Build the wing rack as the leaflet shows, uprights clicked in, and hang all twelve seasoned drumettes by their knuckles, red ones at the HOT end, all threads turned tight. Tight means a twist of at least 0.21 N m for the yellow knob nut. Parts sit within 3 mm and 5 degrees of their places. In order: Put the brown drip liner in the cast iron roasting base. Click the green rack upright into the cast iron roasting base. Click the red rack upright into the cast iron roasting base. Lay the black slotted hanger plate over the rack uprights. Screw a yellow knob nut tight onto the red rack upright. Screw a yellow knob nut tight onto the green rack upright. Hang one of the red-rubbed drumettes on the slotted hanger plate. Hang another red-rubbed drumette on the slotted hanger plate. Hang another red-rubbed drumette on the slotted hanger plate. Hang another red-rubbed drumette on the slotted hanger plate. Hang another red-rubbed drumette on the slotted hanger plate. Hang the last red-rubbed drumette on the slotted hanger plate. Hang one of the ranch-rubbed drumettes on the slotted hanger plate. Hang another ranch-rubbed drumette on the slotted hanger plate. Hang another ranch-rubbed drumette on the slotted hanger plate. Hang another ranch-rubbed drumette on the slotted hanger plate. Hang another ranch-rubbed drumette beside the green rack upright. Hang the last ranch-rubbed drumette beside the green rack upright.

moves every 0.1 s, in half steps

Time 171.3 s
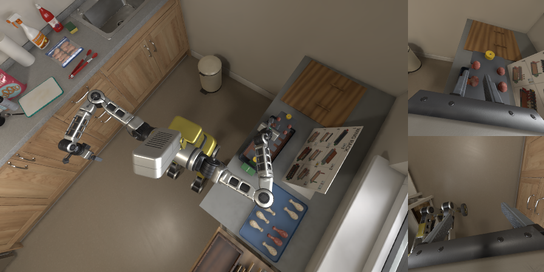C571 R305778316500600500412500548110e331726384 L580776360553556563577499436034e547740253

L511456451479504485500e471450481
L516468422461506475500e456428476
L519484398445508469500
L520500386435506471500
L517512379427504477503
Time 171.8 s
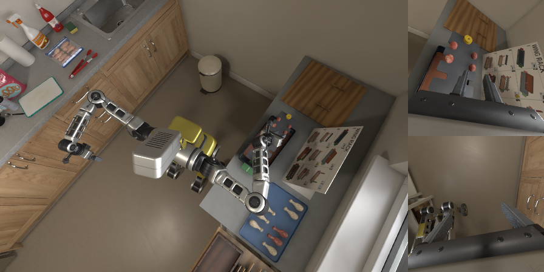C571 R305778316500600500412500548110e331726384 L585768337569562536569457442034e535722247

L510514375425504485500
L500512375427502496500
L491512375431500507500
L487514378439494517500
L482518379449488525500
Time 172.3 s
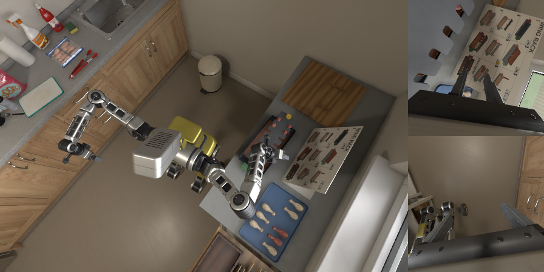C571 R305778317500600500412500548110e331726384 L584771304570571493569430482037e518706246

L478522378457482529500
L476524380460478530500
L475526384465472529500
L477530384470466526500
L479536385469464520500e434510473
